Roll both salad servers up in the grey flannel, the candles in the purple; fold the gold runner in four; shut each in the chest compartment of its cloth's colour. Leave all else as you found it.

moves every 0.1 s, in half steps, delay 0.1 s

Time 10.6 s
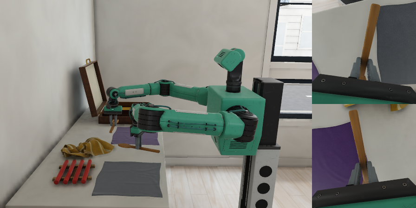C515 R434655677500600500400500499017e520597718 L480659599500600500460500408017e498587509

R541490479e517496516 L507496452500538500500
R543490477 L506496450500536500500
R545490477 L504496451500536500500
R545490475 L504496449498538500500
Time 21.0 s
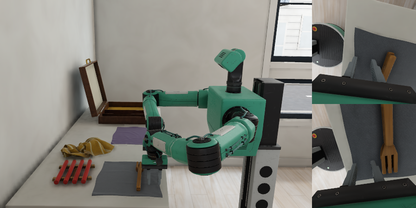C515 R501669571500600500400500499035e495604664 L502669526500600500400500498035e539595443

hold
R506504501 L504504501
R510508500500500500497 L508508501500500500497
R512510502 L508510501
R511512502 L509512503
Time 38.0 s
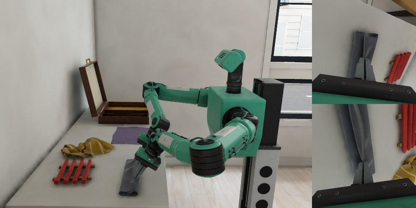C515 R481662571447585499415447499002e495591660 L481662526447585499415447499002e542596442

L505500503500500502500
L502498502
hold
hold
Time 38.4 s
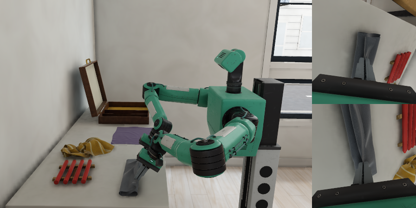C515 R482663571446584499416446499002e495592660 L482663526446584499416446499002e542595441

hold
hold
R507500503500500502500 L509500503500500502500
R512502502501500504500 L515502504501500504500
R518506501501500506500 L521504503499498506500
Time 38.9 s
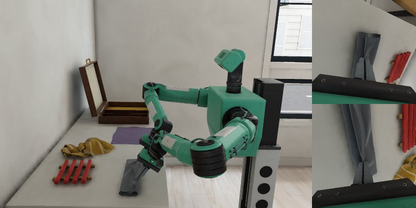C515 R482664571445584499416445499002e495592660 L483663526445584499416445499002e543596441

R522508501499500506500 L525508502499498506500
R524508500499500506500 L525510502501500506500
R523510502501500506500 L525510502
R525512502 L525512502500500502500
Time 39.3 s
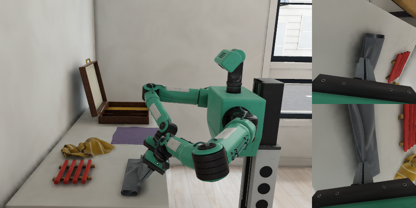C515 R487666571442581499419442499002e495593658 L488665526442581499419442499002e544598440

R523514502 L523512502
R518510501 L519510503
R514506502 L512508502
hold
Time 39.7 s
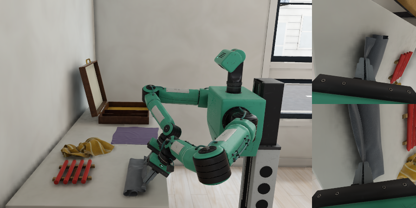C515 R491668571441581499419441499002e495595655 L492668526441581499419441498002e545600440

R502500502
L503498504
hold
L502498502
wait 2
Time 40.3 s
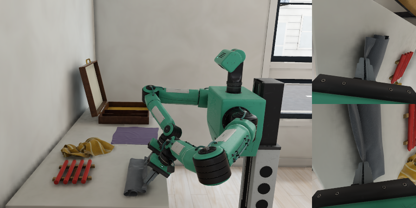C515 R491669571441581499419441498002e495595655 L492668526441581499419441499002e545601440

hold
R506506501499502496500 L506504501499500496500
R511512502499502494500e500502498 L511510502499500494500
R509508503499500496500e500502500
hold
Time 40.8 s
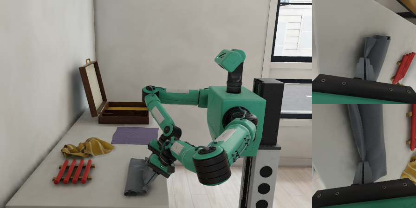C515 R492670571443582500418443499002e495596655 L493670526443582499418443499002e545601440

R502500502
L502498502
hold
R500498502500500500520 L502498502500500500520
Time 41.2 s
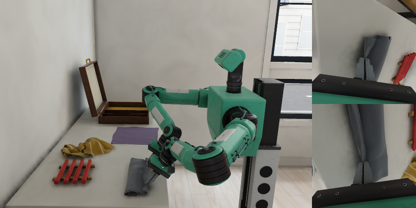C515 R493671571444583499417444499002e495596655 L493670526444583499417444499002e545601440

hold
hold
hold
hold
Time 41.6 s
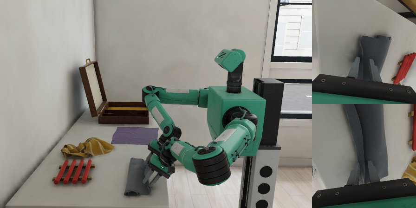C515 R492671571444583499417444499022e495596655 L493670526444583499417444499022e545601440

hold
hold
R518490501499500494503 L516492501499500492500
R531480501500500486517 L528482500499502484504
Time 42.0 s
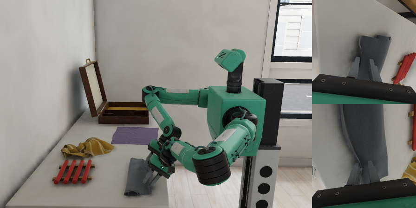C515 R493671571445583499417445499022e495596655 L494670526444583499417444499022e545601440

R524468498501500478500 L523470494501500478500
R513460494502500471517 L516460487500500472503
R507458491499500468500 L511456478499500468500
R504462485499498470512 L508458472501500469500
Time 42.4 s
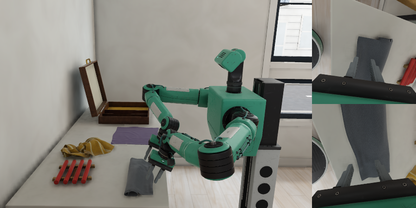C515 R497663569461592500408461499056e495594657 L498663524461592499408461500030e548596438

R499472480500498474500 L507460467502500473500e527476490
R494482477501500478510 L506464463501500478500
R486488474499500480500 L501466457499500480500
R477490469499500482510 L497468454499500482500
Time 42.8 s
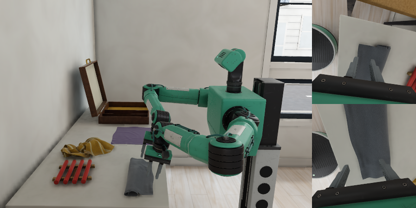C515 R496658564479598500402479499078e495593657 L499655516480598500402480499030e554591435

R466492465499500482500 L494470446499498482500
R461494460499500484508 L493472442499500482500
R459494460500500486500 L491476443499500484500
R462496464500500488504 L492482449500500488500
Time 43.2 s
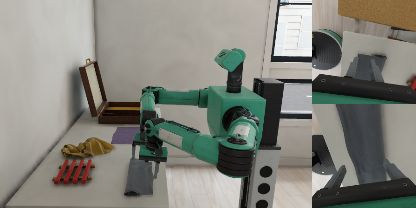C515 R488657556493600500400493499096e494596651 L497649503494600500400494499030e560590433

R469498472498500490500 L494486460498500490500
R476498479499500492500 L495490470499500492500
R488498490 L498494486
hold
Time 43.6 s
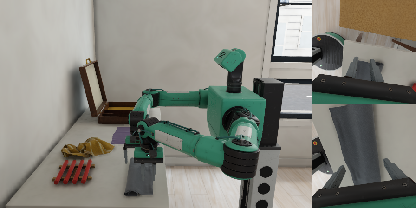C515 R481657550501600500400501499100e495598643 L495647495501600500400501499030e563591432

hold
L502498502
hold
R498510502
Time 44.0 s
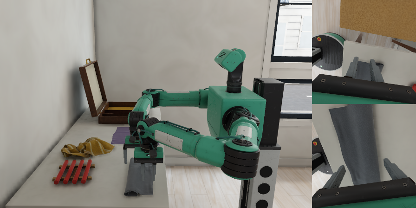C515 R481657549500600500400500499100e495598642 L496647495501600500400501499030e563591432

R497522505
R495536505
R495544505500500502496
R498548502
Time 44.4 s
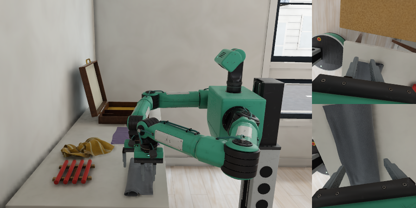C515 R480663550500600500400500499100e495601643 L496647495501600500400501499030e563591432

R500546502498500500497
R502536502498500500500
R503522504
R502510502
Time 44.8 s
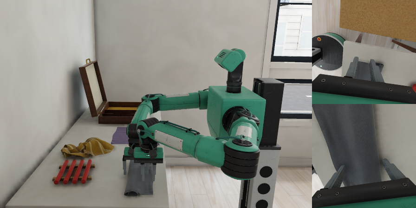C515 R480672550500600500400500499095e495606643 L496647495501600500400501499030e563591432

hold
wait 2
R502496502500500500497
hold
hold
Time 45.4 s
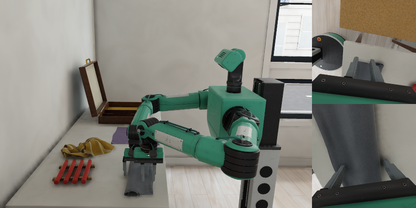C515 R480673550500600500400500499095e495607642 L496647495501600500400501499030e563591432

hold
hold
hold
R502498502500500500497
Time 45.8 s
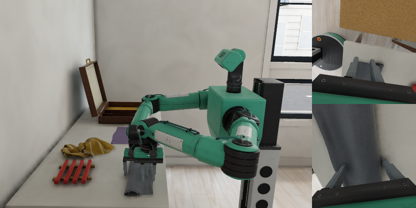C515 R480673550500600500400500499092e495607642 L496647495501600500400501499030e563591432

hold
R502498502500500500497
hold
R500498502500500500497
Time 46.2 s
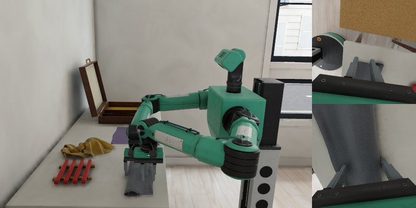C515 R480673550500600500400500499086e495607642 L496647495501600500400501499030e563591432

hold
R502498502500500502497
hold
R502498502500500500497
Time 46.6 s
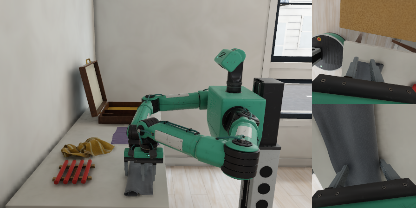C515 R480673550499600500400499499080e495606642 L496647495501600500400501499030e563591432

hold
R502498502500500500497
hold
R503498504498500500497
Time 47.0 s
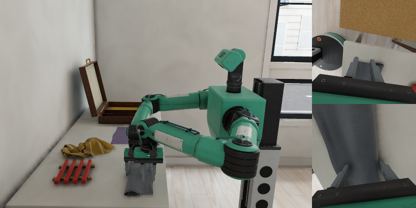C515 R480673550499600500400499499074e495606642 L496647495501600500400501499030e563591432

hold
R502498502500500500497
hold
R500498502500500500497
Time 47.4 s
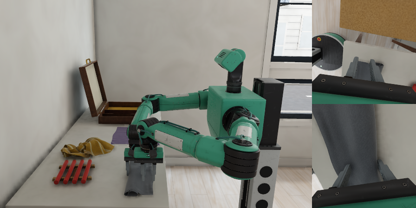C515 R480673550499600500400499499068e495607642 L496647495501600500400501499030e563591432

hold
R502498502500500500497
hold
R502498502500500500497
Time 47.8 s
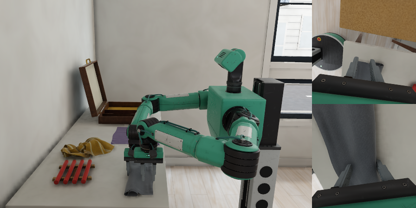C515 R480673550500600500400500499062e495606642 L496647495501600500400501499030e563591432

hold
R502498502500500500497
hold
R502498502500500500497
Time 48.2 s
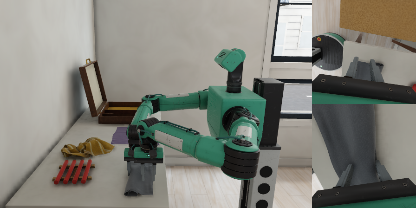C515 R480673550500600500400500499056e495606642 L496647495501600500400501499030e563591432

hold
R502498502498500500497
hold
R502498502500500500497
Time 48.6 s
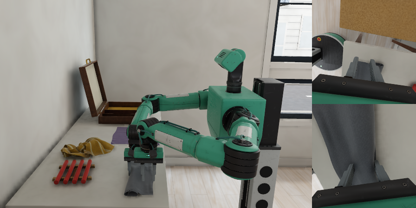C515 R480673550500600499400500499050e495607642 L496647495501600500400501499030e563591432

hold
R500498502500500502497
hold
R503498504500500500497
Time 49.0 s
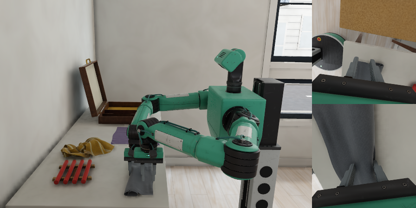C515 R480673550499600500400499499044e495606642 L496647495501600500400501499030e563591432

hold
R502500502500500500497
hold
R502498502500500500497
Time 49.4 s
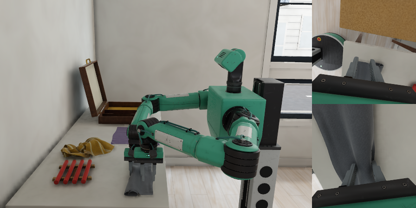C515 R480673550499600500400499499038e495606642 L496647495501600500400501499030e563591432

R502498502
R502498502500500500497
hold
hold
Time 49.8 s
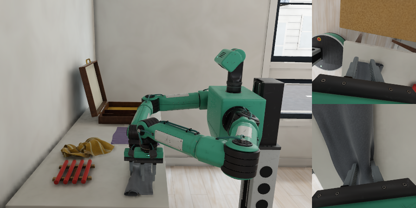C515 R480673550499600500400499499033e495606642 L496647495501600500400501499030e563591432

hold
R502498502500500500497
hold
R502498502498500500497
hold
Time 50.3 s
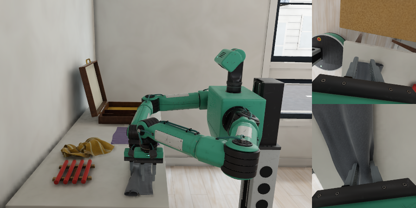C515 R480673550499600500400499499027e495606642 L496647495501600500400501499030e563591432

R502500502500500500497
hold
R502498502500500500497
hold
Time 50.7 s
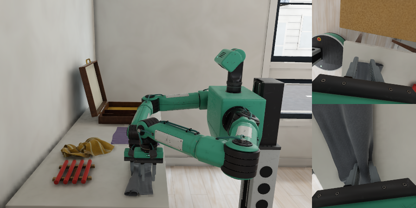C515 R480673550499600500400499499022e495606642 L496647495501600500400501499030e563591432

R502498502500500500497
hold
R502498502500500500497
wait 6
R503478504
R503456506
R502438510
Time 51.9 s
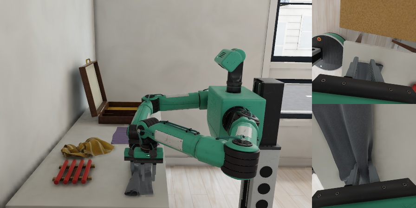C515 R480672550499600500400499499021e495606642 L496647495501600500400501499030e563591432

R501430516
R500434526500494500500
R500440536500488500500
R498446553500486500500
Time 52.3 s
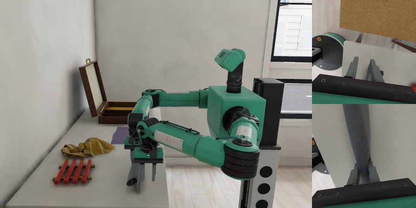C515 R480658553499600500400499497021e495598646 L496647495501600500400501499030e563591432

R496450565500484500500
R494458576500484498500
R492464580500484500500
R494476576500482500500
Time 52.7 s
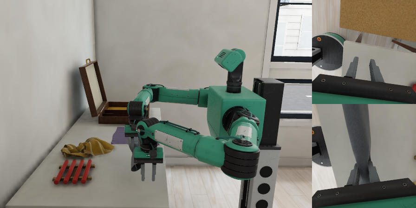C515 R478647567500600500401500485021e495593660 L496647495501600500400501499030e563591432

R495486572500478500500
R495490570500472500500
R493492570500468500500
R493494570500468500500
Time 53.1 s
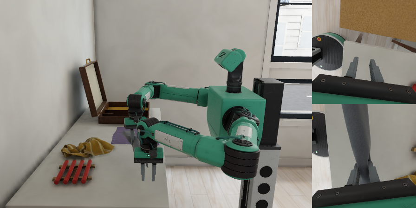C515 R476644583500600499405500468021e498592675 L496647495501600500400501499030e564591432

R495496570500468500500
R495496568500466500500
R495496568502466502500
R493496568502468502500
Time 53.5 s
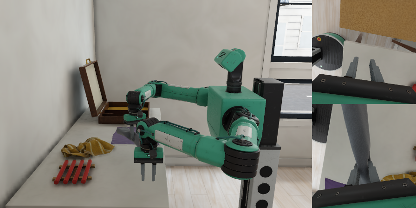C515 R475643598500600499416500445021e502593688 L496647495501600500400501499030e564591432

R493496570500468500500
R493496570500468500500
R495496570500466500500e528498548
R495496568500466500500 Le496494503
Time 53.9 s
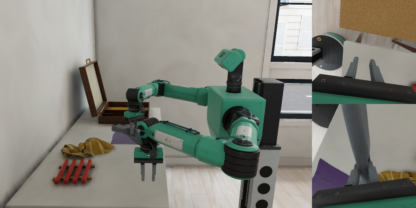C515 R472643613500600499433500426021e507594700 L496647495501600500400501499030e564591431

R493496570500468502500
R493496570502468502500
R493496570502466500500
R493498570500466500500
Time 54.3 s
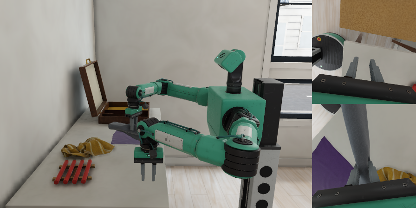C515 R471642628500600500454500411021e515594711 L496647495501600500400501499030e564590432

R491498570500468500500
R491498570500468500500
R493498570500468502500
R494498564500470502500e531500531
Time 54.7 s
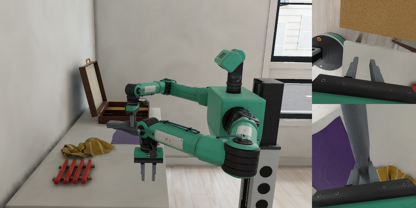C515 R468642643501600499478499402021e522596720 L496647495501600500400501499030e564590432

R494496554502474500500e524494523
R495496543502480500500
R497498531500486500500
R501498516500492500500
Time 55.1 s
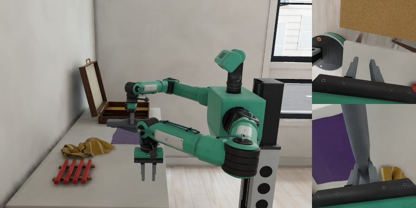C515 R466642655500600500498500400021e528595726 L496647495501600500400501499030e564590432

R503498506
hold
hold
hold
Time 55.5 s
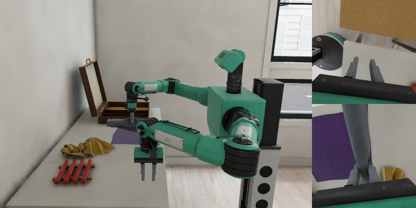C515 R466642657501600500501500400021e529595727 L496647495501600500400501499030e564590432

hold
R502498500
hold
hold
R502498500
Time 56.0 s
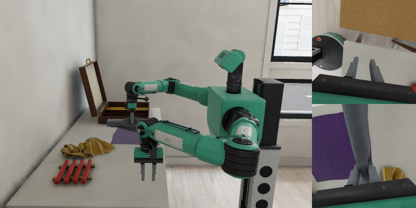C515 R466642657501600500501500400021e529595727 L496647495501600500400501499030e564590432

hold
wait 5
B500499500
B501498500
B501496500
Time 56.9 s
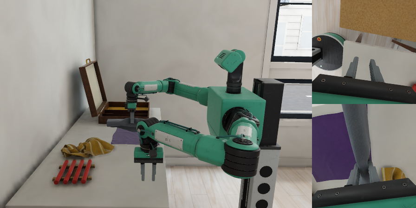C515 R466642657501600500501500400021e529595727 L496647495501600500400501499030e564590432

B501494500
B501493501
B502493500
B502492500
